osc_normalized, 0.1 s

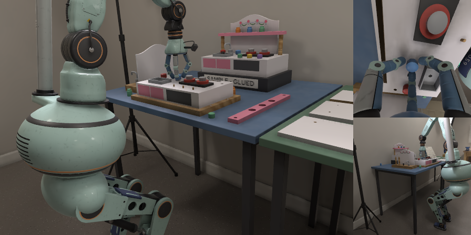R 333 -45 856, 0 0 -100, -93 36 0, 33, tips 0 -25 146, 21 12 146, -21 12 147. Base. Camera -453 -860 1060, 65 69 -32, 71 -70 -7

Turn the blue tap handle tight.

[0.000, 0.000, 0.000, 0.000, 0.000, -0.104, 0.66, 0.000, 0.000, 0.000, 0.000, 0.000, 0.000, 0.000, 0.000, 0.000, 0.000, 0.000, 0.000]
